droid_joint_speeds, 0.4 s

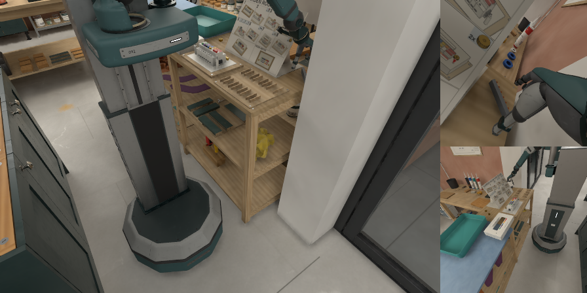R joints -82 77 60 6 0, 145 716 943, 0 0 -100, 14 99 0, 71, tips 16 -11 123, 16 106 124, 6 43 74. Torso joints 861. Base. Camera 863 -209 1486, -62 39 -68, 56 83 -3

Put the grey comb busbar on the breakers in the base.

[0.01, 0.04, -0.01, -0.09, 0.38, 0.51, -0.001, 0.045, 0.004, 0.001, -0.037, 0.004, 0.000, 0.000, 0.000, 0.000, 0.000, 0.000, 0.000]
